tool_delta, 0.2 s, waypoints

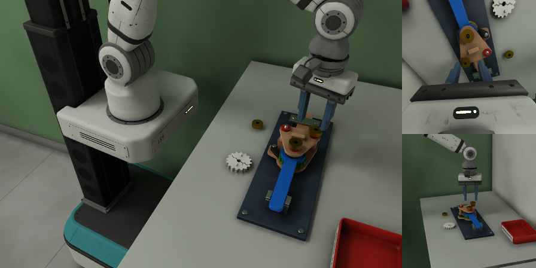R 230 462 585, 0 100 0, -77 0 64, 41. Base. Camera 562, -1 65 76, 100 1 0

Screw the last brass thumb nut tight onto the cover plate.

R496541498500500436500 B500500500
